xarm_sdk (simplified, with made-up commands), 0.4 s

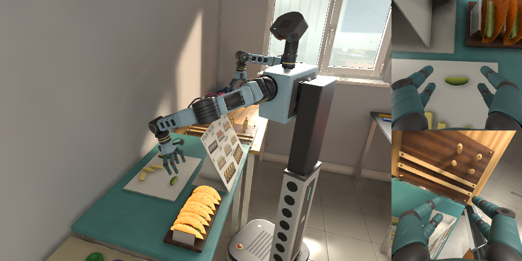R 454 -199 1148, 0 0 -100, -67 -74 0, 53, tips 19 -35 131, 19 35 131, -19 35 131, -19 -35 131. L 314 488 943, -35 -18 -92, -44 90 0, 84, tips 19 50 131, 19 -50 131, -19 -50 131, -19 50 131. Base. Camera -494 1212 1629, 62 -66 -42, -72 -69 1
right.set_servo_cartesian([454.1, -198.8, 1147.5, -179.8, 0.2, -42.0])
right.set_gripper_position(407)
right.move_thumb(18.6, -35.0, 131.0)
right.move_index(18.6, 34.7, 131.1)
right.move_middle(-18.6, 34.6, 131.0)
right.move_ring(-18.6, -35.1, 131.2)
left.set_servo_cartesian([313.9, 487.6, 942.8, -179.8, -23.1, -154.0])
left.set_gripper_position(637)
left.move_thumb(18.6, 50.2, 131.3)
left.move_index(18.6, -49.7, 130.9)
left.move_middle(-18.6, -49.6, 131.5)
left.move_ring(-18.6, 49.5, 131.5)
base.move(0.0, 0.0, 0.0)

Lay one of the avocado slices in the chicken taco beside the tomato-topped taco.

right.set_servo_cartesian([454.3, -198.6, 1147.4, -179.9, 0.2, -42.0])
right.move_thumb(18.6, -35.3, 131.0)
right.move_index(18.6, 34.6, 131.1)
right.move_middle(-18.6, 34.5, 131.1)
right.move_ring(-18.6, -35.4, 131.2)
left.set_servo_cartesian([313.7, 487.8, 908.0, -179.8, -23.1, -154.0])
left.set_gripper_position(638)
left.move_thumb(18.6, 49.7, 131.2)
left.move_index(18.6, -49.9, 130.9)
left.move_middle(-18.6, -49.9, 131.4)
left.move_ring(-18.6, 49.7, 131.5)
base.move(-0.1, 0.2, 0.0)
